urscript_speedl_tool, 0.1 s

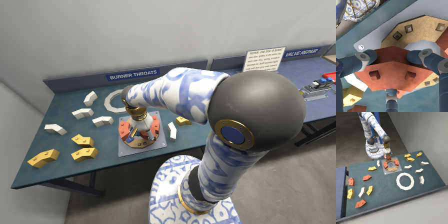R -107 534 298, 1 100 4, -65 -2 76, 53, tips 0 -33 146, 27 17 146, -33 19 147. Base. Camera 653, 0 78 62, 100 0 0

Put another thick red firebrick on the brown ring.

speedl(in_tool([0.179, 0.089, 0.003, -0.02, -0.01, -0.14]), a=5)
rq_move(187)
set_thumb([0.000, 0.000, 0.000])
set_index([0.000, 0.000, 0.000])
set_middle([0.000, 0.000, 0.000])
set_base([0.000, 0.000, 0.00])
